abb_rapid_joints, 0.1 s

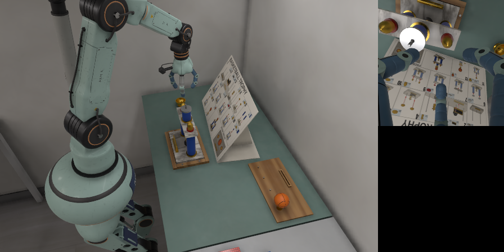R joints -35 12 109 -5 54 -36, 353 244 308, 0 -1 -100, 28 96 0, 68, tips 0 -42 146, 37 21 146, -36 21 147. Torso joints 291. Base. Camera 173 -779 1010, 14 73 -66, 97 -22 -4
MoveAbsJ [-35.1,11.6,109.4,-5.3,53.6,-35.8], vmax, fine, tool0;
g_MoveTo 68.2;
Set_thumb [0.0,-42.0,146.1];
Set_index [36.5,21.2,146.3];
Set_middle [-36.3,21.2,146.5];
Set_torso [291.3];
Set_base [0.0,0.0,0.0];

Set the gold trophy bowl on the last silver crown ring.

MoveAbsJ [-39.8,18.5,103.8,-5.2,52.8,-31.1], vmax, fine, tool0;
g_MoveTo 68.6;
Set_thumb [0.0,-41.7,146.1];
Set_index [36.7,21.4,146.3];
Set_middle [-36.4,20.7,146.5];
Set_base [0.0,0.1,0.0];
